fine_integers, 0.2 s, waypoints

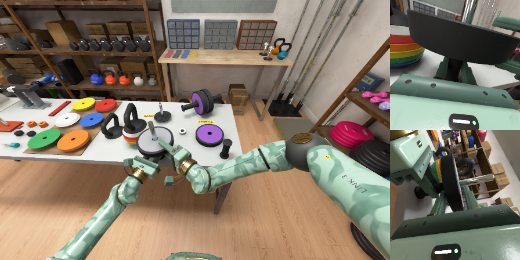R 464 155 114, 61 79 -1, 0 1 100, 39. L 496 194 52, 94 -33 1, -33 -94 -1, 29. Base. Head 4 45. Camera 136 6 547, 71 5 -71, 7 -100 0
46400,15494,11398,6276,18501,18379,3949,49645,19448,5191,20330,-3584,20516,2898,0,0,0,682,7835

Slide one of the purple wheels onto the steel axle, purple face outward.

43938,11465,11377,6325,18390,18508,3949,49604,19429,4852,20440,-3644,20421,111,15,-52,1,672,7833
